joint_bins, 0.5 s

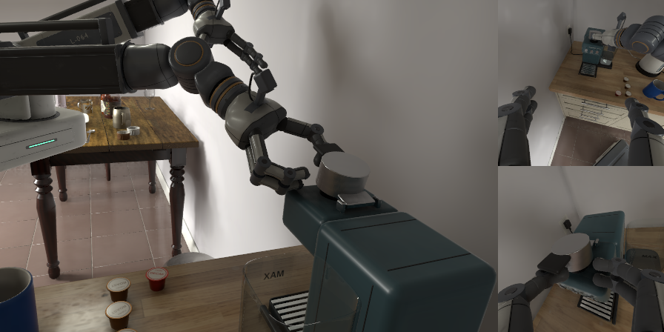R joints -17 96 197 -38 -43 152, 850 -34 246, 87 -18 -46, -33 -90 -28, 30, tips 0 -24 129, 12 23 131, -12 23 131. L joints 28 114 41 46 -85 37, 582 252 339, 65 -47 -60, -57 -82 2, 126, tips 0 75 145, 12 -74 147, -12 -74 147. Torso joints 694. Camera 945 -504 423, -35 87 -34, 92 40 7

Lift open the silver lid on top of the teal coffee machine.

131 139 144 120 119 110 60 128 128 128 128 128 128 128 128 128 128 128 128 128 128 128 255 128 128 128 128 128 128 128 128 128 128
